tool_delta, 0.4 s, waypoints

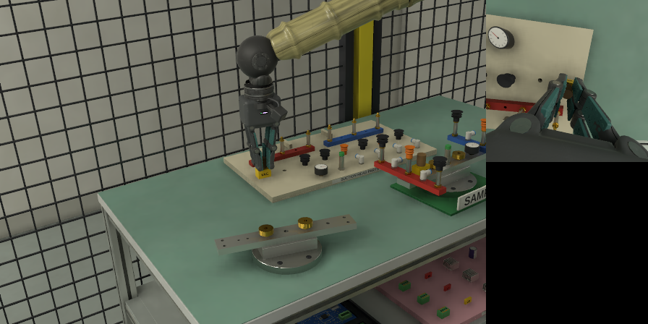R 9 513 1161, -1 100 0, -96 -1 -28, 13. Base. Camera 570, -3 41 91, 100 7 0

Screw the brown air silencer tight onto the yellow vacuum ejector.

R500500500500499594487
